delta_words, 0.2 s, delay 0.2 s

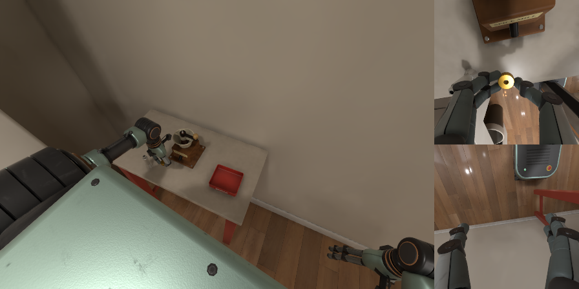R 430 679 30, 0 100 0, -85 0 52, 126, tips 0 -75 146, 12 74 147, -12 74 147. L -252 745 441, 0 100 0, 78 0 -63, 19, tips 0 20 145, 12 -17 146, -12 -16 146. Base. Head 32 54. Camera 848, 0 81 59, 100 0 0

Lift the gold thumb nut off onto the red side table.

R right 0 tipaway 0 L left 10 down 33 near 14 cw 17 close 15t500492497i500508497m500506498 B500500500 E500500
